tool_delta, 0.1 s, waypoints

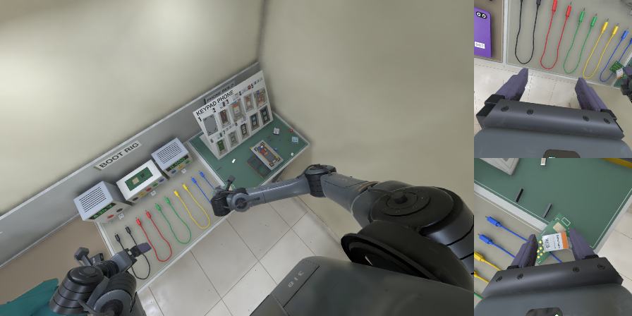R -53 848 205, 2 88 47, 98 7 -18, 63. L -341 664 -70, 0 99 16, 71 -11 70, 94. Base. Head -40 66. Camera 891, 0 91 41, 100 0 0

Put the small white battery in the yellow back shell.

R491500515499501498500 L500500499 B500500500 E501500
